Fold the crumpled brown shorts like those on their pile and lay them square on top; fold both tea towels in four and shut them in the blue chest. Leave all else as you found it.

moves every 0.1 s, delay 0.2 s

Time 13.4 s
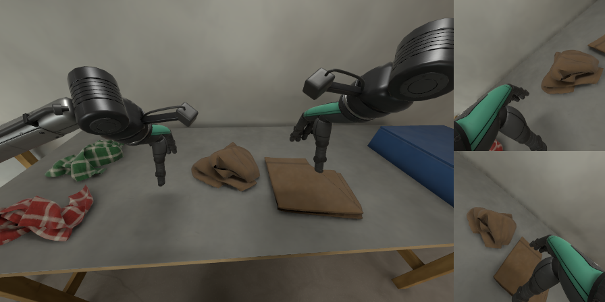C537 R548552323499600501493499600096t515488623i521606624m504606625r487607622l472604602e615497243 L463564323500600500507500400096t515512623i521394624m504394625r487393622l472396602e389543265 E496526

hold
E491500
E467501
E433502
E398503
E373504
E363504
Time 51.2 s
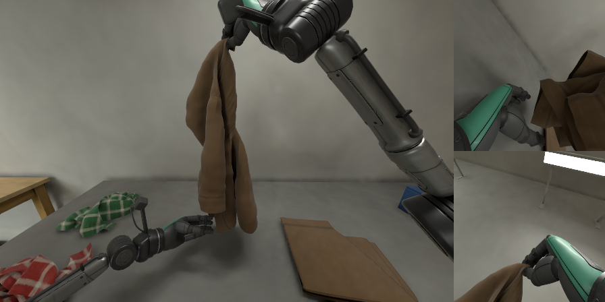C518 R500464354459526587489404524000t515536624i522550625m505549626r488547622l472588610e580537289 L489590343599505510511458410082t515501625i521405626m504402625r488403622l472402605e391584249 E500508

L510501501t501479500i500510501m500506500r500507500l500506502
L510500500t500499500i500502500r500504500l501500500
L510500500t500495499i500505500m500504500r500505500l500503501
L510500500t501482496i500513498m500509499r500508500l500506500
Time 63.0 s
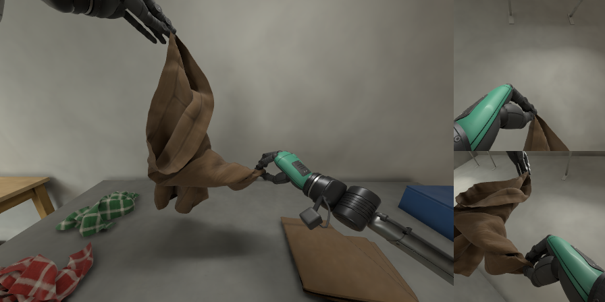C518 R525549352450550571471414541017t515532623i521563626m504565626r486568623l472580610e613575252 L467461352560546565510577437000t513455624i522451625m508448626r488453622l472451609e403531279 E500508

Rt500499500i500501500
R501499498501499501500t500499500i500500501r500505499l500499500
R504498491502496502500t500494500i500506500m500506499r500508500l500506500
R507496483503493503500t500488500i500512500m500512500r500513500l500512500
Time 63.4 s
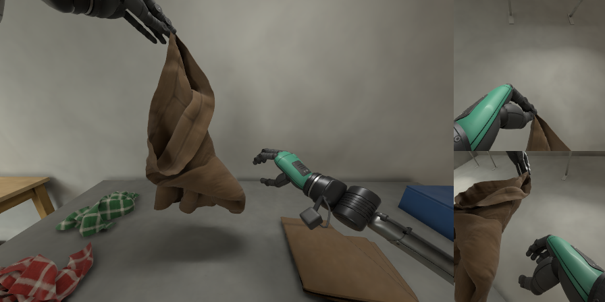C518 R525549352450550571471414541041t515519624i521575625m504575626r487574622l473577609e613575252 L467462352560546565510577437000t513455624i522451625m508448626r488453622l472451609e403531279 E500508

R510494478504491504500t500487500i500513500m500513500r500513500
R510494477505491504500
R510495478505491504500l500502499
R510495479504490504500l500503499
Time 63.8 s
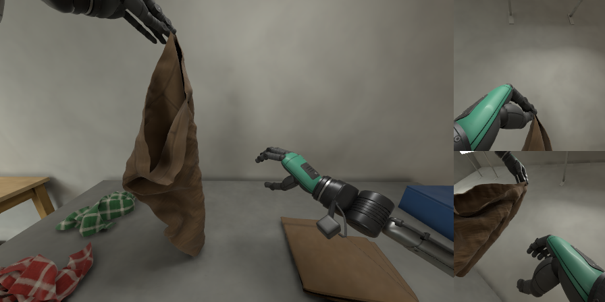C518 R528547345441544568472410534066t515507624i521587625m504587625r487587622l472589609e620570244 L467461352561546565510577437000t513455624i522451625m508448626r488453622l472451609e403531279 E500508

R510495480504490504500l500502499
R509495481504491504500
R506497486503494503500
R502498494l501499501
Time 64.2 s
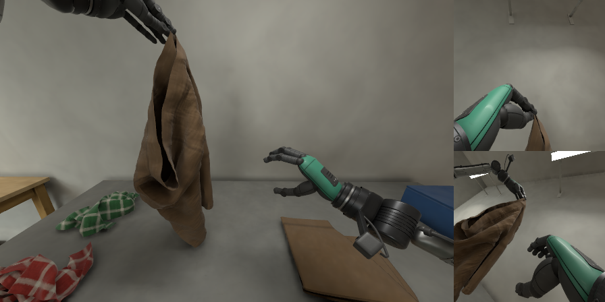C518 R532545337431537562473407525070t515504624i521589626m504589625r487589622l472591608e625561236 L467461352561546565510577437000t513455624i522451625m508448626r488453622l472451609e403531279 E500508

hold
Rl500499501
Rl499501500
hold
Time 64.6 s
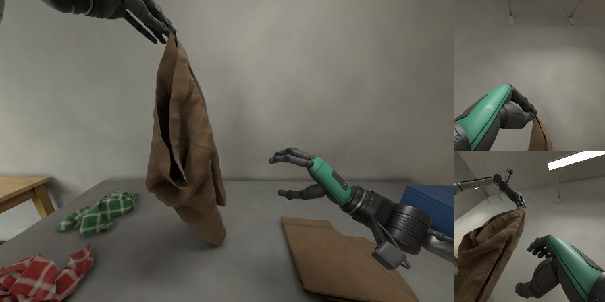C518 R533544334428534560474406522070t515504624i521589626m504589625r487589622l473590609e625560235 L467462352560546565510577437000t513455624i522451625m508448626r488453622l472451609e403531279 E500508

hold
hold
hold
hold
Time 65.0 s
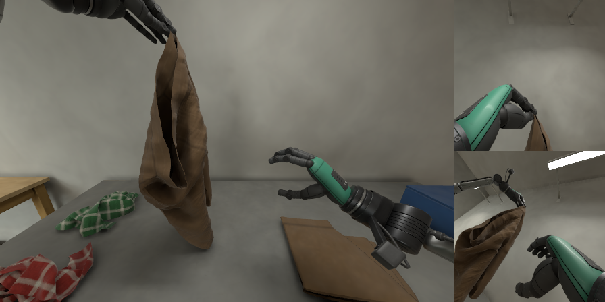C518 R533544334428534560474406522070t515504624i521589626m504589625r487589622l472591609e625560235 L467461352560546565510577437000t513455624i522451625m508448626r488453622l472451609e403531279 E500508

hold
hold
hold
hold
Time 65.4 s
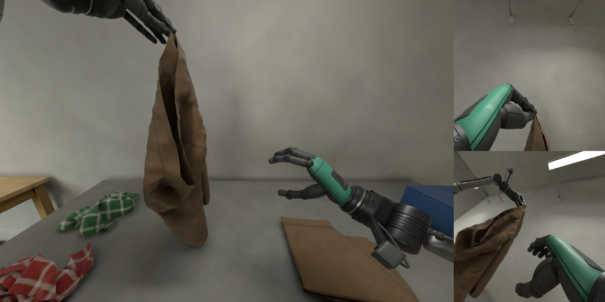C518 R533544334428534560474406522070t515504624i521589626m504589625r487589622l472591608e625560235 L467461352560546565510577437000t513455624i522451625m508448626r488453622l472451609e403531279 E500508

hold
hold
hold
hold
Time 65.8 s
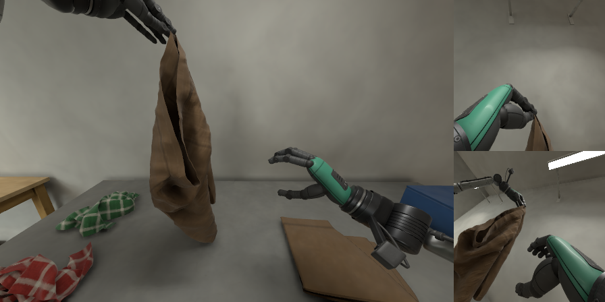C518 R533544334428534560474406522070t515504624i521589626m504589625r487589622l472591608e625560235 L467461352560546565510577437000t513455624i522451625m508448626r488453622l472451609e403531279 E500508

hold
hold
hold
hold
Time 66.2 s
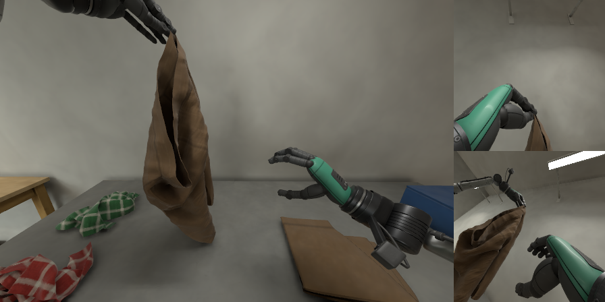C518 R533544334428534560474406522070t515504624i521589626m504589625r487589622l472591608e625560235 L467461352560546565510577437000t513455624i522451625m508448626r488453622l472451609e403531279 E500508

hold
hold
hold
hold
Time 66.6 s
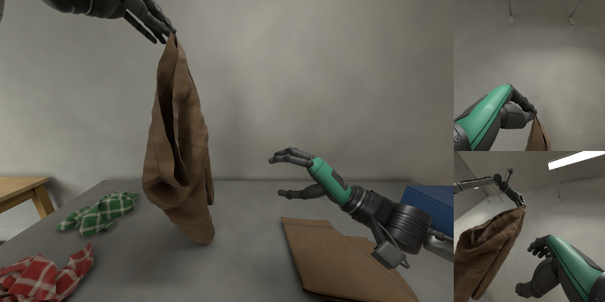C518 R533544334428534560474406522070t515504624i521589626m504589625r487589622l472591608e625560235 L467461352560546565510577437000t513455624i522451625m508448626r488453622l472451609e403531279 E500508

hold
hold
hold
hold
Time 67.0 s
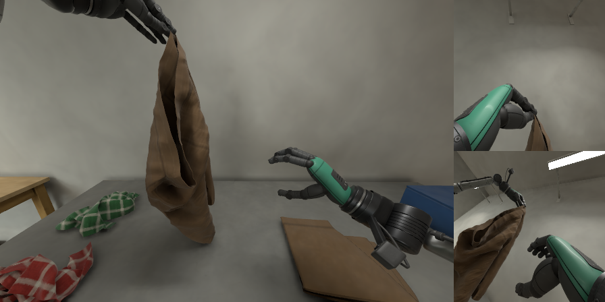C518 R533544334428534560474406522070t515504624i521589626m504589625r487589622l472591608e625560235 L467461352560546565510577437000t513455624i522451625m508448626r488453622l472451609e403531279 E500508

hold
hold
hold
hold
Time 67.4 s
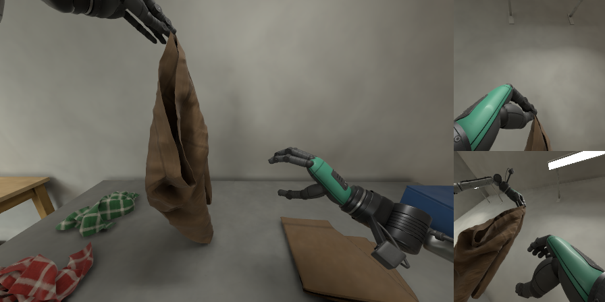C518 R533544334428534560474406522070t515504624i521589626m504589625r487589622l472591608e625560235 L467461352560546565510577437000t513455624i522451625m508448626r488453622l472451609e403531279 E500508

hold
hold
hold
hold
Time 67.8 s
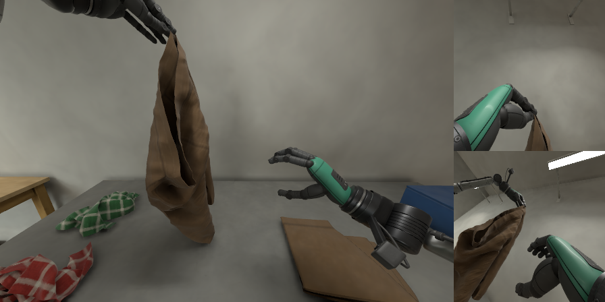C518 R533544334428534560474406522070t515504624i521589626m504589625r487589622l472591608e625560235 L467461352560546565510577437000t513455624i522451625m508448626r488453622l472451609e403531279 E500508

hold
hold
hold
hold
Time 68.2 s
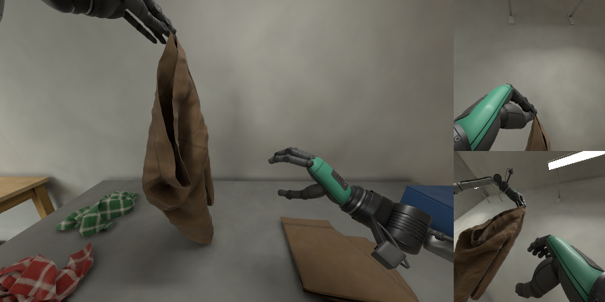C518 R533544334428534560474406522070t515504624i521589626m504589625r487589622l472591608e625560235 L467461352560546565510577437000t513455624i522451625m508448626r488453622l472451609e403531279 E500508

hold
hold
hold
hold
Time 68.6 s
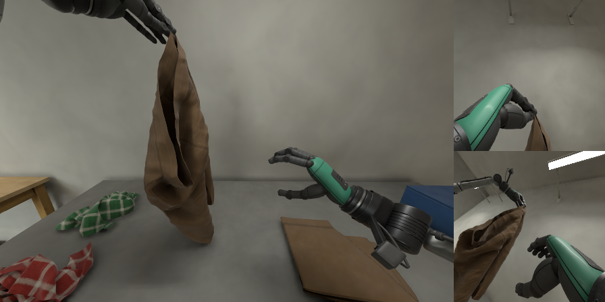C518 R533544334428534560474406522070t515504624i521589626m504589625r487589622l472591608e625560235 L467461352560546565510577437000t513455624i522451625m508448626r488453622l472451609e403531279 E500508

hold
hold
hold
hold
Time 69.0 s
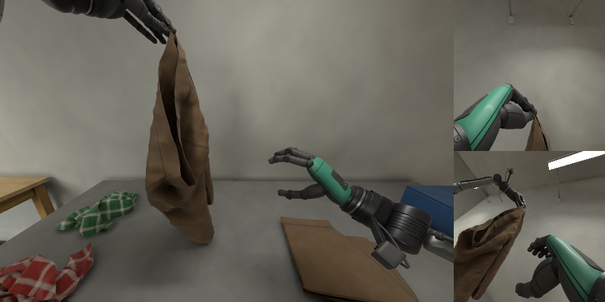C518 R533544334428534560474406522070t515504624i521589626m504589625r487589622l472591608e625560235 L467462352560546565510577437000t513455624i522451625m508448626r488453622l472451609e403531279 E500508

hold
hold
hold
hold
hold
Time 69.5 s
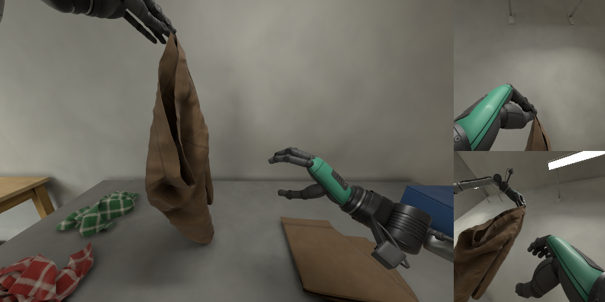C518 R533544334428534560474406522070t515504624i521589626m504589625r487589622l472591608e625560235 L467461352560546565510577437000t513455624i522451625m508448626r488453622l472451609e403531279 E500508

hold
hold
hold
hold
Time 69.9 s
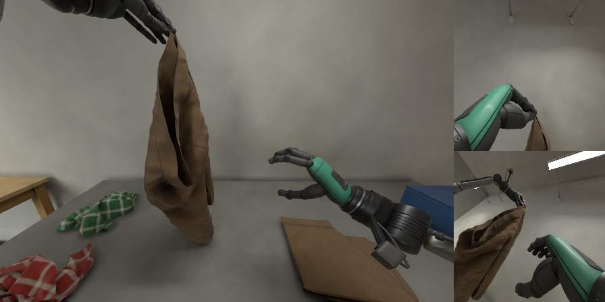C518 R533544334428534560474406522070t515504624i521589626m504589625r487589622l472591608e625560235 L467461352560546565510577437000t513455624i522451625m508448626r488453622l472451609e403531279 E500508

R497500499497500502500t500503500i500498500m500498500r500498500l501498501
R494500498495500505500t500506500i500496500m500495500r500495500l501495501
R489500497492501508500i500496500l500495501
R486500497489501511500t500505500i500495500m500495500r500495500l500496500
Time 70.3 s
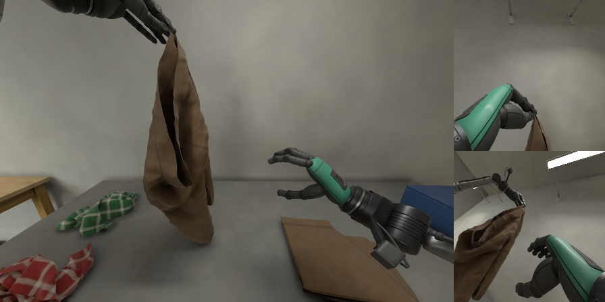C518 R532544334427534559477406525066t515507624i521587626m504587625r487587622l473589609e625562236 L467461352560546565510577437000t513455624i522451625m508448626r488453622l472451609e403531279 E500508

R484500496488500512500t500505500i500498500m500499500
R484500496488500512500t500515499i500493500m500496500
R484500496488501512500t500502500i500499500m500499500
R484500496487501512500t500497500e471544504
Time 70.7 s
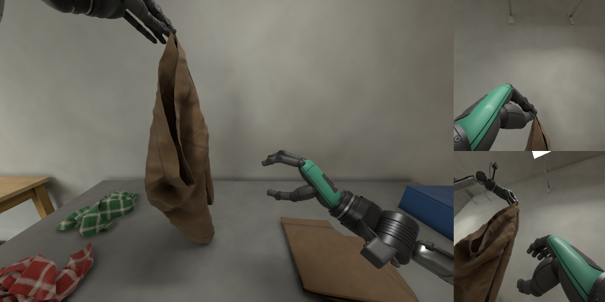C518 R525544333422531554491409540053t515515624i521582626m504583625r487583622l473585609e619576237 L467462352560546565510577437000t513455624i522451625m508448626r488453622l472451609e403531279 E500508

R484500497487501512500e468540503
R484500497488501512500t500496500e465538503
R484500496488501512500e460538501
R484501496488500512500e458535501
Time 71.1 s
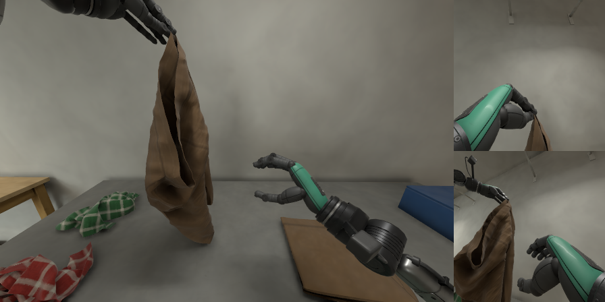C518 R518545331417527550507418556055t515512624i521582626m504582625r487583622l473585609e606593239 L467462352560546565510577437000t513455624i522451625m508448626r488453622l472451609e403532279 E500508

R484500496488500512500e457531500
R484501496488500512500e457527499
R484500496488501512500e456523498
R484501497488501512500e456520497
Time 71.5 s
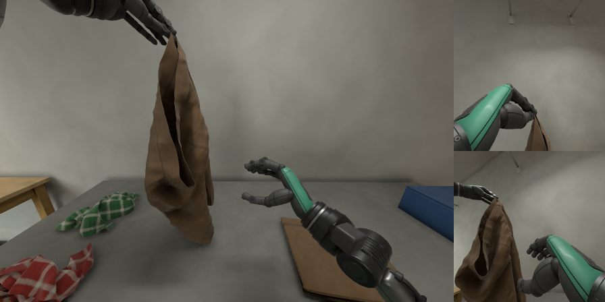C518 R511545330413521545520431569056t515512624i521582626m504582625r487583622l473585609e589606239 L467462352560546565510577437000t513455624i522451625m508448626r488453622l472451609e403532279 E500508

R484501496487501512500
R484501496487500512500
R484500496488500512500e465508496
R484501496488501512500e472505497
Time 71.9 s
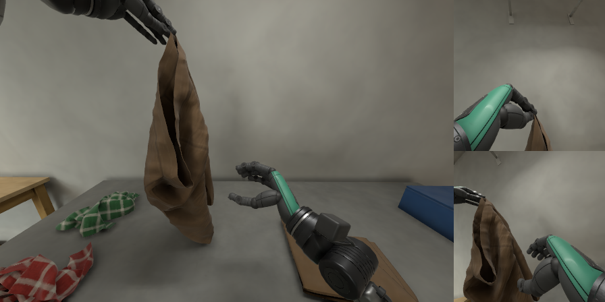C518 R504545328411514543531449580056t515512624i521582626m504582625r487583622l473585609e571613237 L467462352560546565510577437000t513455624i522451625m508448626r488453622l472451609e403532279 E500508

R483501496488501511500e476503498
R483501496488500512500e478502499
R483501496488500512500e480501499
R484502496487500512500e480501499
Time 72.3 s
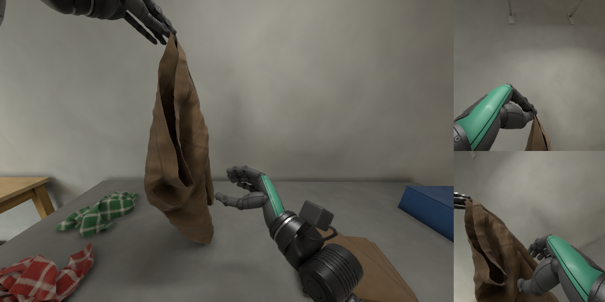C518 R497545327409506542538469587056t515512624i521582626m504582625r487583622l473585609e560615236 L467462352560546565510577437000t513455624i522451625m508448626r488453622l472451609e403532279 E500508

R484500496488500512500e481500500
R484500496488500511500e483500500
R486501496490500509500e486499501
R490500497493501507500e491499501
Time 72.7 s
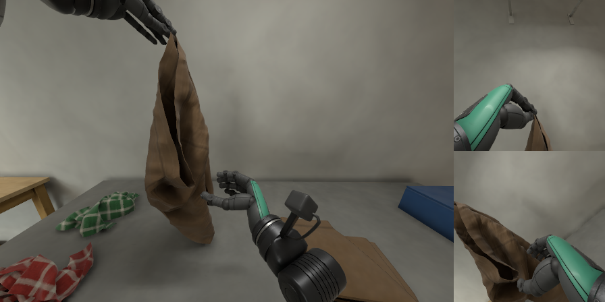C518 R490546325409498542542491591056t515512624i521582626m504582625r487583622l473585609e553615235 L467462352560546565510577437000t513455624i522451625m508448626r488453622l472451609e403532279 E500508

R495500499496501504500
hold
hold
R500500499
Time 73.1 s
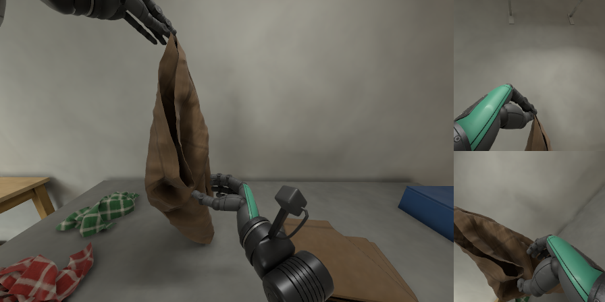C518 R488546325410495543543500590056t515512624i521582626m504582625r487583622l473585609e550615236 L467462352560546565510577437000t513455624i522451625m508448626r488453622l472451609e403532279 E500508

R499500500t500503500i500497500m500497500r500497500l500498500
R493499503t500504500i500495500m500495500r500495500l500495500e503498508
R486499506i500498500m500499500e505496516
R482499508t501516498i500493499m500496499e505495520
R482499508t500503500i500498500m500499500e504495519
R485498506t501512498i500492499m500495499e502495517
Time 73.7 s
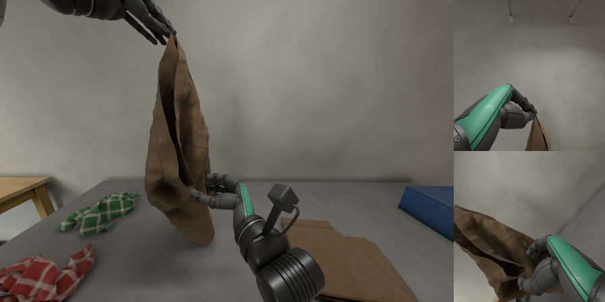C518 R484546326410495543543500590049t515516624i521579626m504579625r487578622l473580609e551614241 L467462352560546565510577437000t513455624i522451625m508448626r488453622l472451609e403532279 E500508

R488498505500499500500t499493501i500502500m500500501e501496513
R489499505m500501500e500496511
R490499504e500496510
R493499502e500497507
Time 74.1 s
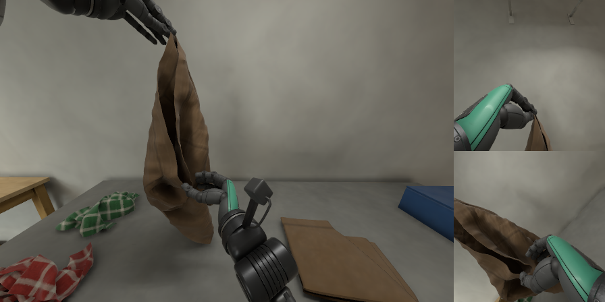C518 R478545329409495542542500591038t515522624i521574625m504576625r487578622l473580609e551612247 L467462352560546565510577437000t513455624i522451625m508448626r488453622l472451609e403532279 E500508

hold
hold
Rt500503500i500498500m500498500r500497500l500498500
Rt500505500i500496500m500495500r500495500l500495500
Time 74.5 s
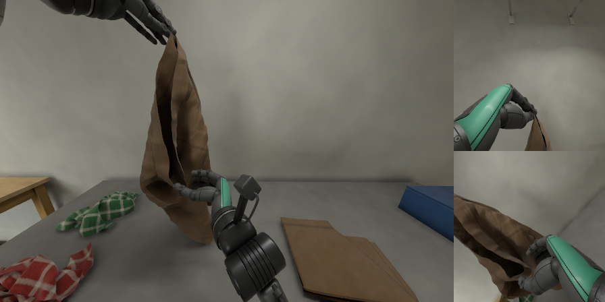C518 R476545330409495542542500591046t515517624i521577625m504577625r487578622l473580609e551611248 L467462352560546565510577437000t513455624i522451625m508448626r488453622l472451609e403532279 E500508

Rt500505500r500495500
Rt500505500i500496500m500495500r500495500l500495500
Rt500504500i500496500m500495500r500495500l500495500
Rt500504500m500495500r500495500l500495500
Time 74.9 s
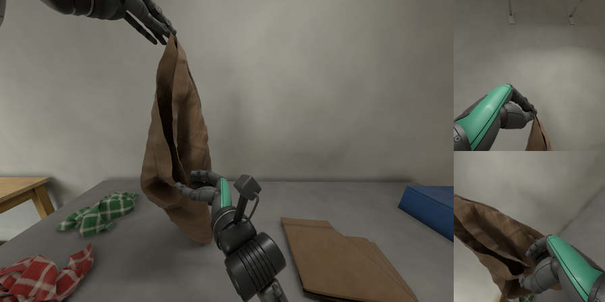C518 R476545330409495542542500591037t515521624i521573625m504573625r487573622l472575609e551611248 L467462352560546565510577437000t513455624i522451625m508448626r488453622l472451609e403532279 E500508

Rt500504500i500496500m500495500r500495500l500495500
Rt500504500i500496500m500495500r500495500l500495500
Rt500505500m500495500r500495500l500495500
Rt500505500i500496500m500495500r500495500l500495500
